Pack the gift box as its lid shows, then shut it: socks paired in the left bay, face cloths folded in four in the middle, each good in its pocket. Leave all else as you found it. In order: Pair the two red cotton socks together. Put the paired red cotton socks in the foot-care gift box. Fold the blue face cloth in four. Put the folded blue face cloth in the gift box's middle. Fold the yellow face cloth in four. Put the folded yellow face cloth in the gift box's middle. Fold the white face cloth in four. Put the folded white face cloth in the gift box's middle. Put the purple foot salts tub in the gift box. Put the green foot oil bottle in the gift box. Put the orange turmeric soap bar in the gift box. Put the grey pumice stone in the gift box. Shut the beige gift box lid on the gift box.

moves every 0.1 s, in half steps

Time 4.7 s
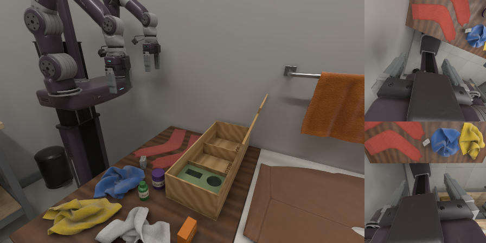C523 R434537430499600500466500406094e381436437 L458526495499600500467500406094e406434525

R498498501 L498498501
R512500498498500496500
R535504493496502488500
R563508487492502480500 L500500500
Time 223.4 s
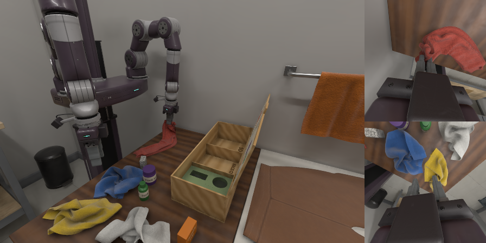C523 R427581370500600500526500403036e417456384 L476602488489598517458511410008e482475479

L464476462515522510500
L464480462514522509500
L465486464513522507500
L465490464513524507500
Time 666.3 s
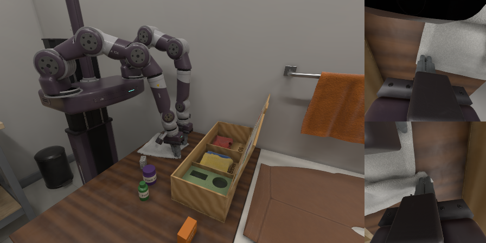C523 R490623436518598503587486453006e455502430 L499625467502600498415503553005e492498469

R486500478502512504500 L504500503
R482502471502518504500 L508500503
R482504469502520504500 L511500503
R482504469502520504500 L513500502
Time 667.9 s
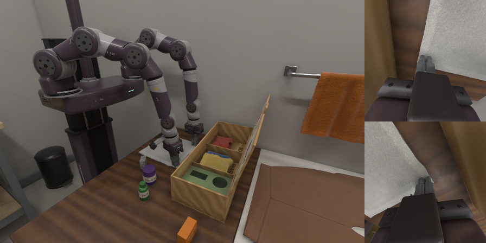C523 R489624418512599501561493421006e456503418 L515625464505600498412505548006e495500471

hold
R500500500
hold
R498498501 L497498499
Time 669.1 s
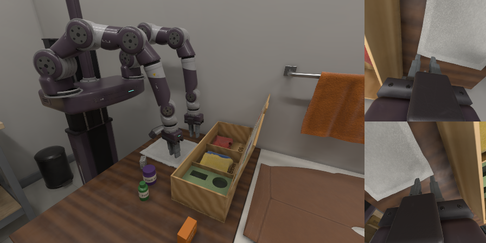C523 R487610420510599500569493428026e454489419 L513610465505600498413506548026e492485473

R452454525498478505500 L450454526
R447458528498478505507 L448458530501502502508
R447468528498478505500 L448470530
R452480525500480504504 L453480527501500502504
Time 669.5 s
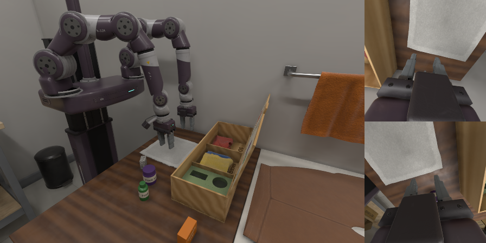C523 R477601425507600500580495440046e449479423 L503602471505600498413505550046e487476476

R459492521500486504500e495490507 L459492521e478492514
R466498518500488504500 L466498518
R470504516499490503500 L472504515
R474506516499492503500 L475506513
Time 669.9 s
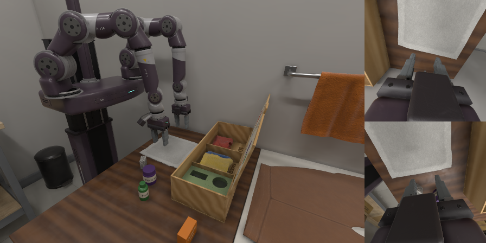C523 R470600429504600500586496448050e448477426 L496601475504600498413504549050e484475479

R482506509 L481506508
R492502502500500500503 L492502502500500500503
L497498499
hold
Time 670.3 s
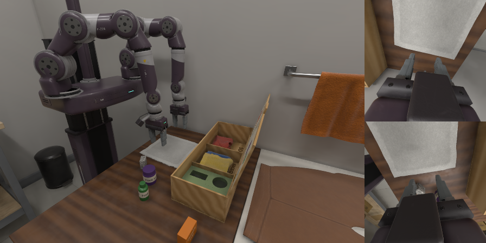C523 R468601430504600500586497450053e447477427 L494602476504600498413504549053e484475479

hold
Le472506510
Le472506510
hold
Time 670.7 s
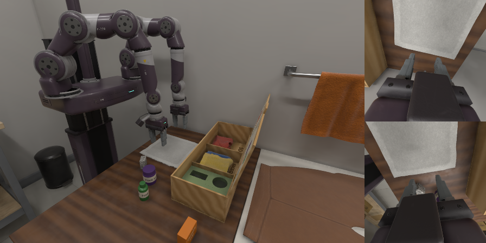C523 R468601430504600500586497450053e447477427 L494602476504600498413504549053e482476480

hold
R497524504500498500500 L498524501501502502500e520522492
R498552505501498502500 L498550501
R497568508 L499568503501502502500
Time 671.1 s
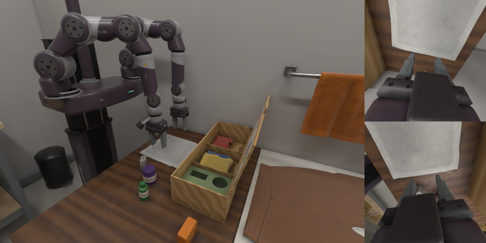C523 R468607431503600500587498450053e449482428 L494607476503600499414503550053e485480479

R497570508 L499570503
R495568507 L495566503500502500500
R495558507 L495556503502502499500
R496534505 L496534500
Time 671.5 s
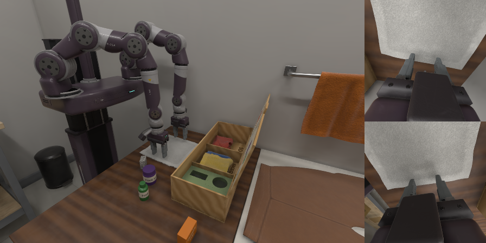C523 R468621433502600501587498450053e453495430 L494622477502600499414502551053e489494478

R498512501500500500500 L497510499
hold
hold
hold
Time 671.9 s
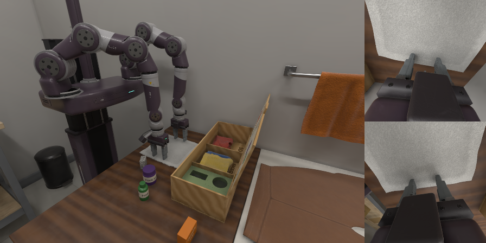C523 R468623433502600501587498450053e453497430 L493623477502600500414502551053e489496477

R497500499 L497502499
R497504499 L497504499
R497506499 L497506499
R497508499 L499506498
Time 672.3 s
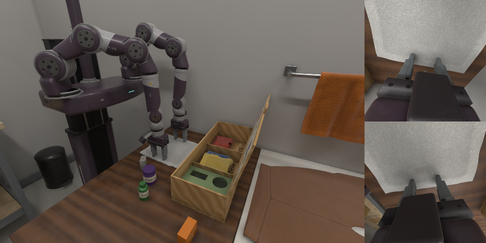C523 R468624433502600501587498450053e453498430 L493624477502600500414502551053e490497477

R499506498 L500506500
R500506500500500500497 L500506500500500500497
L497504499500500500508
R497498499 L497498499
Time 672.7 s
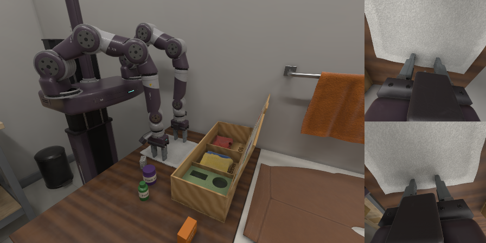C523 R468624433502600500587499450050e454499430 L493625477502600500414502551051e490498477

R499498498
hold
hold
R497498499499500498503
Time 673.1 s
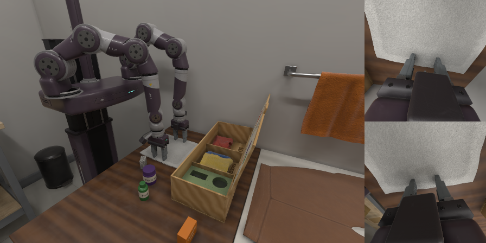C523 R468624433502600500587499450050e454499430 L493625477502600500414502551051e490497477

hold
R498500501
R498502501500500500497 L500500500
L500502500
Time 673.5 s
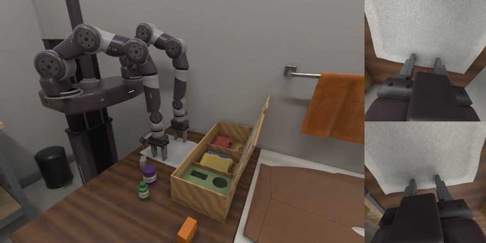C523 R468624433502600500587498450050e454499430 L493625477502600500414502551051e490498477

R499502498
hold
hold
R499502498502500499492 L499502498499500498490
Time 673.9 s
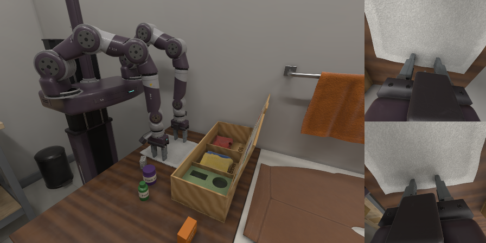C523 R468624433502600500587499450043e454499430 L493625477502600500414502551051e490498477

L499502498499500498490
hold
L500502500500500500503
R497504499499500498492 L500502500500500500494
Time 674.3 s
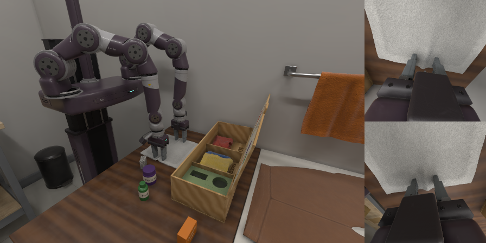C523 R468624433502600501587499450035e453499430 L494625477501600500414501551042e490498477

L497502499499500498490
hold
R497504499500500500503
R497502499500500500493 L498502501500500500493
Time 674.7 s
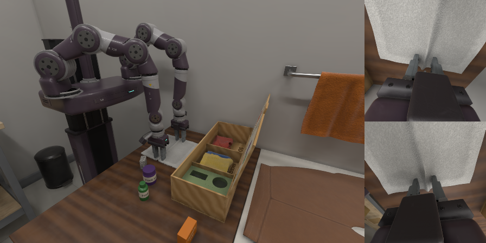C523 R468624433502600501587498450036e454499430 L493625477502600499414502551028e490498477

hold
R497504499
hold
R497504499500500500492 L499502498499500498491
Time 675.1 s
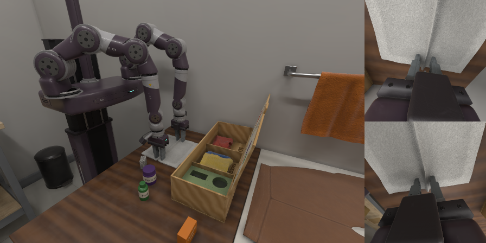C523 R468625433502600501587498450021e454499430 L493625477502600499414502551020e490498478

hold
R497502499500500500490 L499504498500500500493
R497502499500500500490
R499504498500500500494 L500502500500500500493
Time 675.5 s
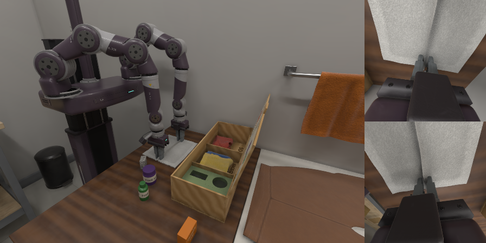C523 R468624433502600501587498451006e454499430 L494625477502600499414502551007e490498477

R499504498500500500494 L500502500499500498493
hold
hold
hold
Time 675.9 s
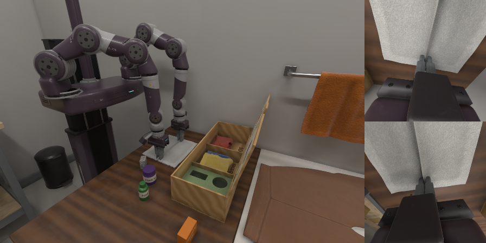C523 R468625433502600501587499451006e454499430 L494625477502600499414502551007e490498478

R497502499499500498490
hold
R497504499500500500500
hold
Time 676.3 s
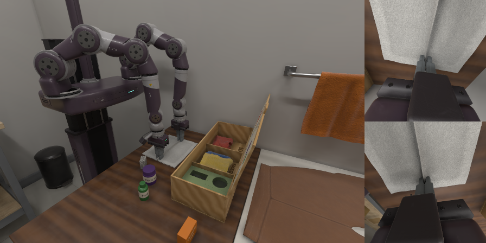C523 R468625433502600501587498451005e454499430 L494625477502600499414502551007e490498478

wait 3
L497504499
hold
hold
L497502499
hold
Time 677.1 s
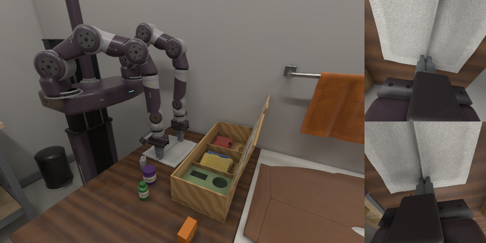C523 R468625433502600501587498450005e454499430 L494625477502600499414502551007e490498478

hold
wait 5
L498504501
hold
L497502499
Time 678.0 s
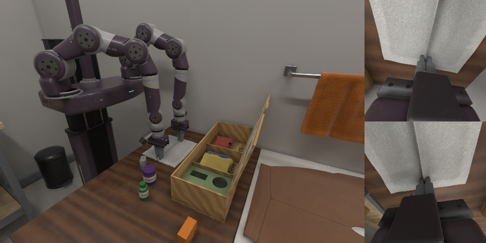C523 R468625433502600501587498450005e454499430 L494625477502600499414502551007e490498478

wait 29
R497502499
L496500502
R497500499
hold
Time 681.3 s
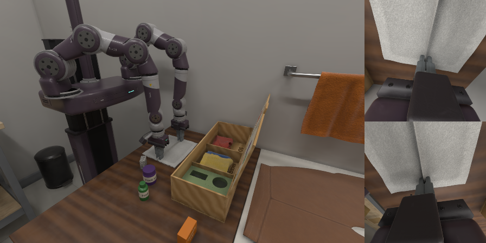C523 R468624433502600501587498450005e454499430 L494625477502600499414502551006e490498478

L497500499
hold
hold
L497500499502500499497
hold
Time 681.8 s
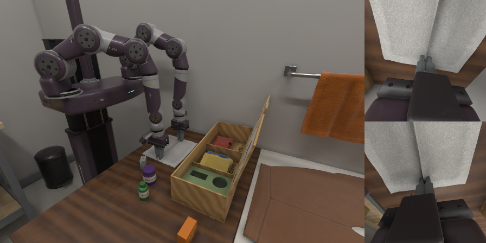C523 R468624433502600501587498450005e454499430 L494625477503600500414502551005e490498477

L497500499500500500500
hold
hold
hold
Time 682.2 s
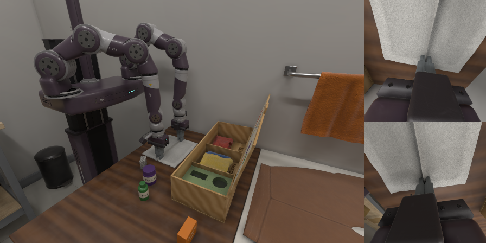C523 R468624433502600501587498450005e454499430 L494625477502600499414502551005e490498477

R496486502 L496486500
R496470502 L496470500
R496458500 L496458500
R496454500499500498500 L494454501
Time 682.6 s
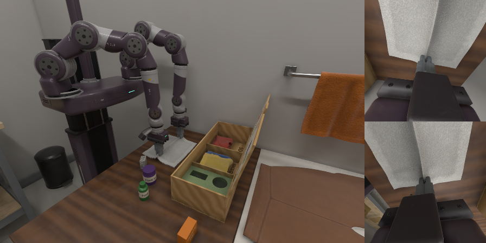C523 R468618433503600501587498450005e453494430 L493619477502600499414503551005e489493478

R494452501 L494452501
R494450501 L494450501
R495448503 L494450501
R493448504 L492448502
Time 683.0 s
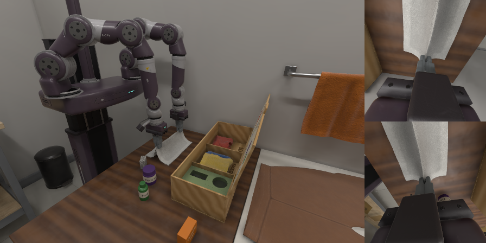C523 R467608434503600500587497450005e450484430 L492609477503600499414503551005e486482479

R493450504 L493448504
R490450503 L491450505
R490452503 L490454503
R490458503 L492458502
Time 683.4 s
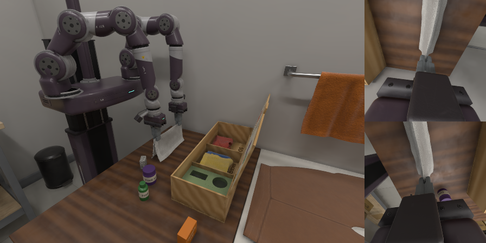C523 R466598434503600500587497450005e445474430 L491598478503600499414503551005e481473481

R494476501e489482501 L494474501e499476498
Le507492496
hold
R497500499
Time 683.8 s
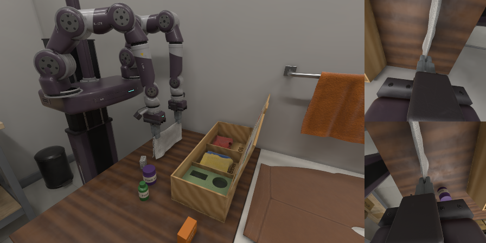C523 R465596434503600500587498450005e444472430 L491597478502600499414502551005e481469481

hold
hold
hold
hold
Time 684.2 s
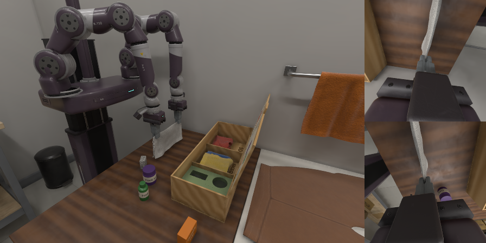C523 R465596434503600500587498450005e444472430 L491596478502600499414502551005e481469481

hold
hold
hold
hold
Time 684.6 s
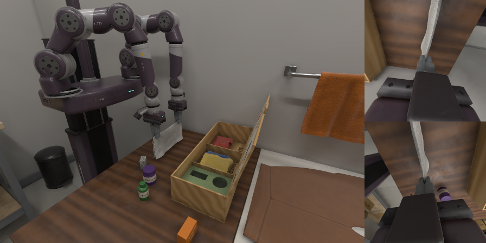C523 R465596434503600500587498450005e444472430 L491597478502600499414502551005e481469481

hold
hold
hold
hold
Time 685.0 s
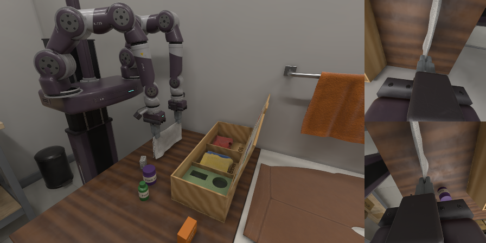C523 R465596434503600500587498450005e444472430 L491597478502600499414502551005e481469481

hold
hold
hold
hold
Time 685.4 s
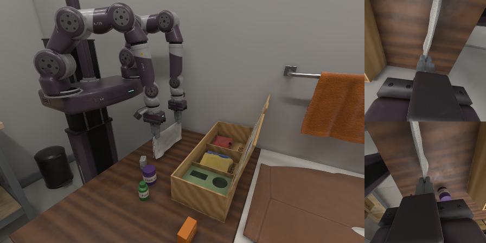C523 R465596434503600500587498450005e444472430 L491597478502600499414502551005e481469481

hold
hold
hold
hold
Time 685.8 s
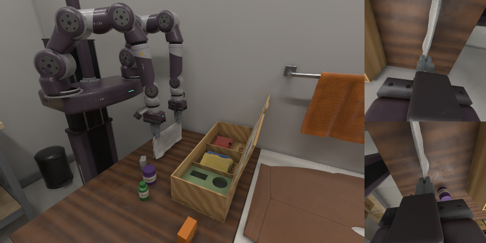C523 R465596434503600500587498450005e444472430 L491597478502600499414502551005e481469481

hold
hold
hold
R506504495 L506504495
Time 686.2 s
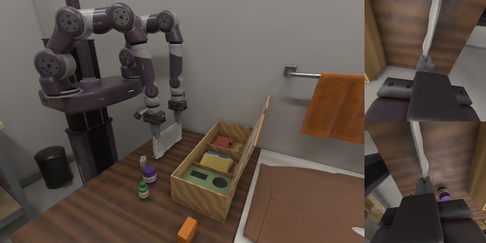C523 R465596434503600500587498450005e444472430 L491597478502600499414502551005e481469481

R513512491 L513512491
R520518487 L520516487
R520518487 L522516486
R522520486e506512495 L522518486e524520485
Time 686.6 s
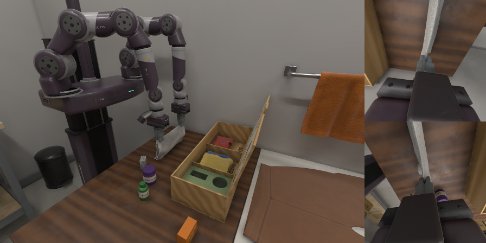C523 R470600432502600500587498450005e447476428 L496600476502600499414502551005e484473479

R521522484e503514496 L522520486e527522483
R525524483 L524524485e527526483
R526526482 L526526482e526530484
R529528482e510518493 L528526481501500497500e525530483
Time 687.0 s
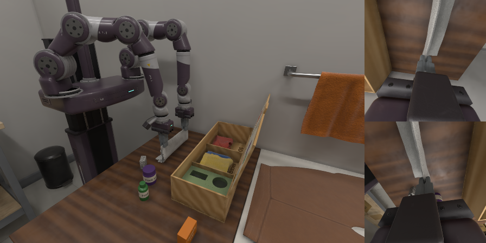C523 R476605429502600500587498450005e449482426 L501606472502600499414502551005e490478476

R529528482e525532487 L528528481e513516491
R528528481501502497500 L529528482
R526528482 L527528483499500498500
R525528483 L526528484
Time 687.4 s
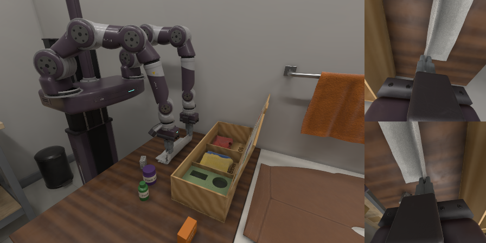C523 R482612425503600501586498450005e454489423 L507613469503600499414503551005e495485473

R525528483 L525526483
R524526485 L523524483501500497500
R522524486499500498500 L522524486
R520524487 L520524487501500497500
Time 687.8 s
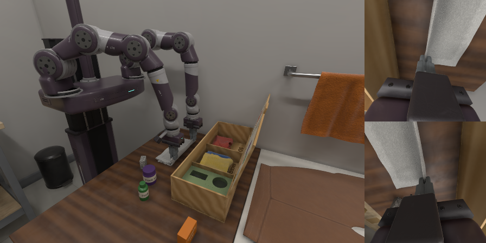C523 R487617422503600501586497450005e456496421 L513618466503600498414504551005e498491471

R518524486 L520522487
R516522487 L519520488500500496500
R515518490 L515518490
R508510494498500496500 L508510494
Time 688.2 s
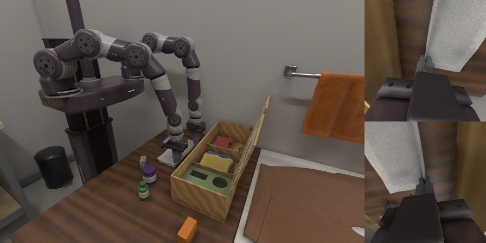C523 R491622420504600501586497450005e458502419 L517623464505600498414505551005e499497470

L501502497e523502488
Le524498490
Le514500493
Le507500496
hold
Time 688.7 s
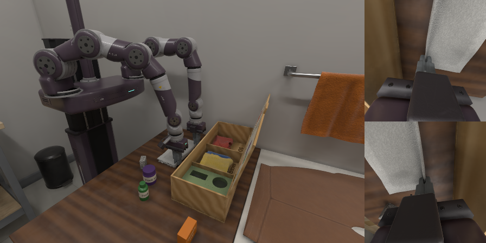C523 R491622420505600500586496450005e458503419 L517623464505600498414505551005e501497469

hold
R504498495500500500512 L503498496502500499512
R510498493500500500524 L510498493502500499524
R515498490 L514498488
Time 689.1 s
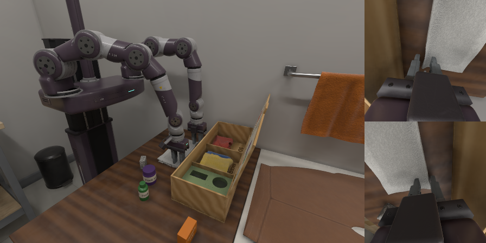C523 R493622419504600500586496450029e458503418 L518623463505600499414505551029e501497469

R515496490502500499511 L514496488500500500511
R515496490 L515494490
R513496491 L514494493
R508494494
